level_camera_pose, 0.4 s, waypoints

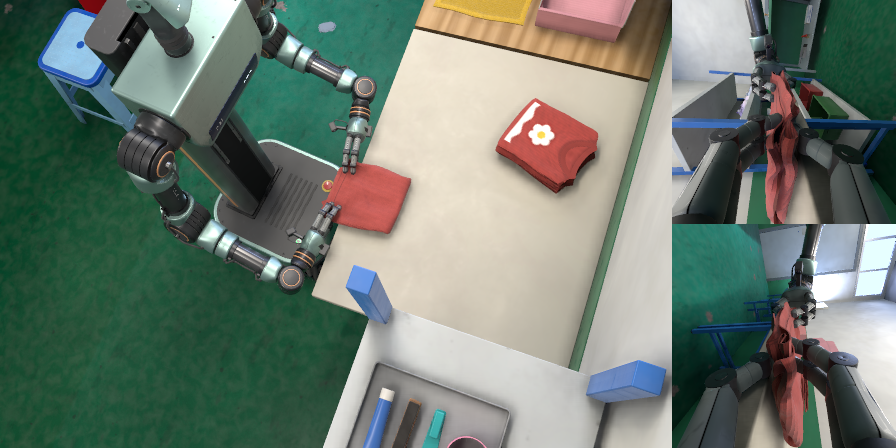R -281 1677 569, 48 13 87, 9 -99 9, 3, tips 0 -11 144, 12 9 145, -12 9 146. L -235 1678 686, -20 13 -97, -1 99 13, 4, tips 0 12 144, 12 -9 145, -12 -10 146. Base. Camera 1695, -15 94 30, 99 16 0
R430919392548513587509401509003t500500500i500500500m500500500 L441920421480513403499599513004t500500500i500500500m500500500 B500500500

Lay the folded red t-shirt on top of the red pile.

R432906391540518590552415494000t500522488i500483492m500483493 L443906421474515405455586526000t500478488i500516492m500518492
